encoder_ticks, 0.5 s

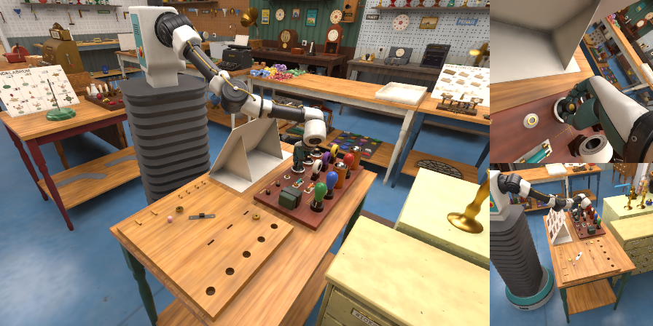R joints 19 50 49 84 -83 -96, 358 -547 37, 0 0 -100, 50 86 0, 22, tips 15 26 124, 23 62 125, 7 64 124, -10 43 56, -22 41 51. Torso joints 445. Base. Camera -332 -1210 597, 46 73 -51, 85 -53 1
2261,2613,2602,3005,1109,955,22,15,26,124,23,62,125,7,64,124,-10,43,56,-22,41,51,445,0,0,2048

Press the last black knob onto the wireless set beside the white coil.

2275,2607,2581,2995,1104,944,7,17,46,118,22,53,122,6,56,122,-10,43,56,-21,41,51,445,0,0,2048
